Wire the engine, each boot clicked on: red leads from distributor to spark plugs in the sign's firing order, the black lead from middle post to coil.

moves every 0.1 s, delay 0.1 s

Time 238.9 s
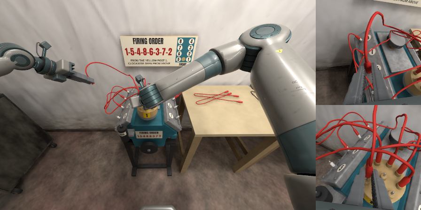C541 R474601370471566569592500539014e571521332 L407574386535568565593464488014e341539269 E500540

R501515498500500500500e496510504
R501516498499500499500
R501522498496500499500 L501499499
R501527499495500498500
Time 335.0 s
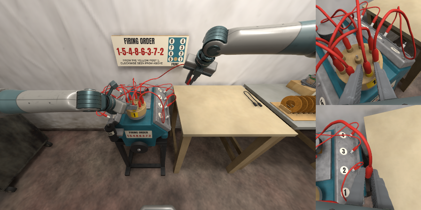C541 R543576386495584554594523474014e621512308 L464605367537567564586501449025e358550300 E500540

R492530484495517512500 L484461471
R489539481495522516500 L481447466e478470467
R487550478495526519500 L480435464
R484558480496529521500 L479426468499499500500
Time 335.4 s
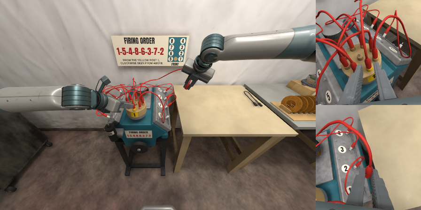C541 R540585382493586551584533456014e621516310 L459592359537566565586501449025e352542291 E500540

R482566483498527520500e496540520 L474423476497497502500
R480569490499524517500e491543523 L465425487493493504500
R480569496500518513500e485546525 L452433500487487506500
R480565501501513510500e483545524 L443445509483483507500
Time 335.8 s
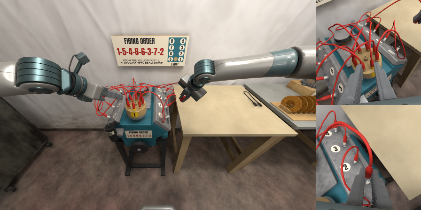C541 R535606378490586551560546434014e618529317 L450570353533570564588502453025e348530282 E500540

R482558505501508506500 L441458515480481507500
R486550506 L445470516481482506500
R488540507 L453479515483484505500
R492529505 L464486512487487503500
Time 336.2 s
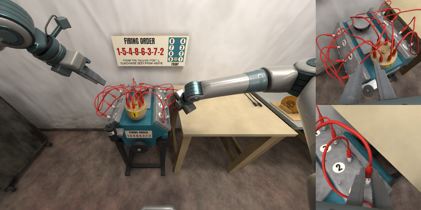C541 R529624379490585552551550429014e614541323 L433557357517583553595500470025e351523281 E500540

R494517503 L478491507492492502500
L489495503
hold
hold
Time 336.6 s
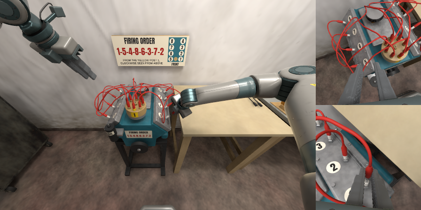C541 R527630381490585552550550429014e612544324 L425555360511588546598499478025e352521282 E500540

hold
hold
hold
hold
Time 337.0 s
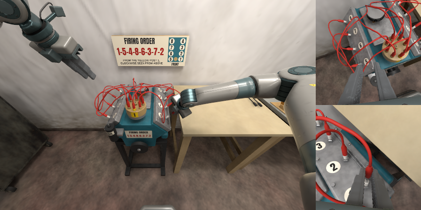C541 R527630381489585552550550429014e612544325 L425555360511588546598500479025e352521282 E500540

R501499499 L502499499
hold
hold
hold
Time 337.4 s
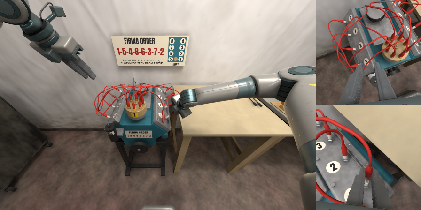C541 R527630381489585552550550429014e612544325 L425555360511588547598500479025e352521282 E500540

hold
hold
R500500499
R497503499500501500500
R493508499501501500500e490505506
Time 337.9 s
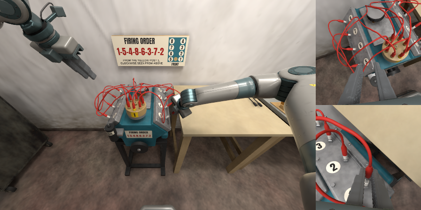C541 R527630381490585552550550429014e612545325 L426555360511588547598500479025e352521282 E500540

R490510499
R489511498501501500500
R489510499
R490510499
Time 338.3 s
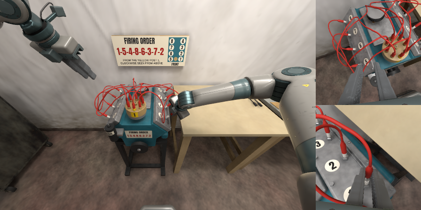C541 R525633381490584553550550429014e609546326 L426555360511588546598500479025e352521282 E500540

R489511499500500501500
R489511498499499501500
R484515498498498503500
R481518498497497504500
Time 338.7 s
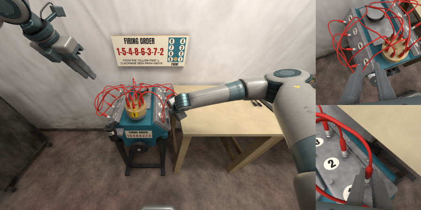C541 R521636381490584554549551429014e605549329 L425554360510588547598500479025e352521283 E500540

R480519498e491513505
R482518498
R489511498498498502500
R497505499499499501500
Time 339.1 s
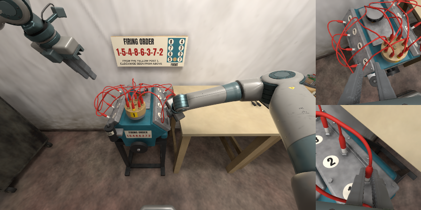C540 R519637382490584553549551429014e603550330 L425555361510588547598500479025e351522284 E500540

R501501499499499500500
R503499499500500499500
R503498500
hold
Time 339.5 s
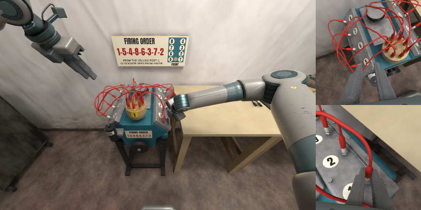C541 R521636381490584553549550429014e605549329 L425555360511588546598500479025e352521282 E500540

R501498500
hold
hold
R501498500500500500511
hold
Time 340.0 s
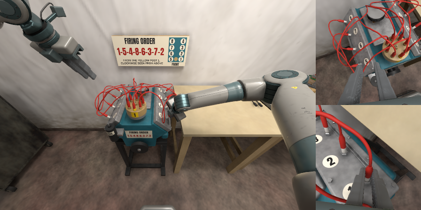C541 R521637380490584553549550429015e606549328 L426555360511588547598500479025e352521282 E500540

hold
hold
R501494495
R502484489e505489497
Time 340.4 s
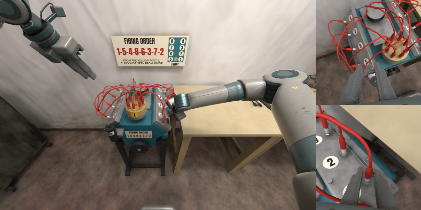C541 R521636381490585553549550429025e606549328 L426555360511588547598500479025e352521282 E500540

R504470483e508479494
R505456477e511469491
R506443474e511461488
R505433473e512455485
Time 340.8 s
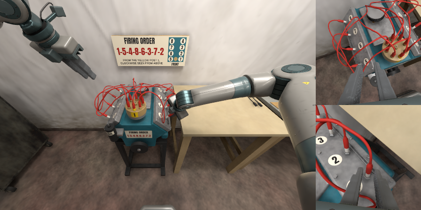C541 R522627376490584553549550429025e608544327 L425555360511588546598500479025e352521282 E500540

R507426474500499500500e513451481 Le502497501
R509422477499497499500e515450477
R515422479498492497500e520451471
R525424481497486493500e528455464
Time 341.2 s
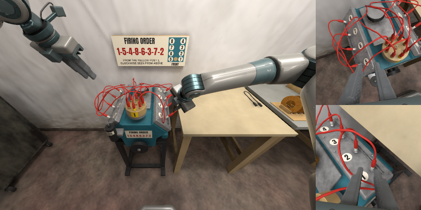C541 R524605369490584553551550430025e612529321 L426555360511588546598500479025e352521282 E500540

R536430483495478489500e535462459
R546436485495470485500e540471455
R554444488495465482531 L501499499500499500531
R558450489497462481500 L501499499
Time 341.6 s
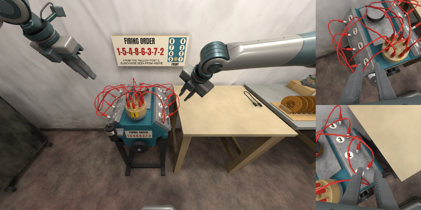C541 R537581363488588545575538446040e626514305 L426555360511588547598499479043e352521282 E500540

R561454491499461480500
R562456492502460479500
R562457493505461479500
R560459494507463480500e531504462
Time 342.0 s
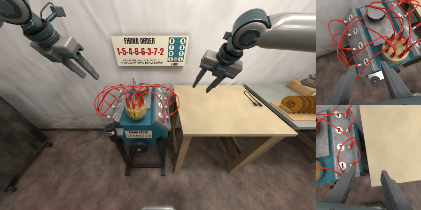C541 R556567361490591541597519482056e637514293 L425555360510588546598499479056e352520282 E500540

R554462495508467483500
R546468496508472486500
R534476497506479490500
R520485498504487494500
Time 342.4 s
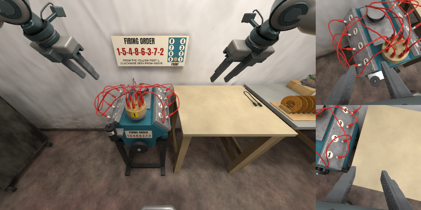C541 R571557360490589545599504516056e646517282 L425555360510588547598499479056e352521282 E500540

hold
R503497499
hold
hold
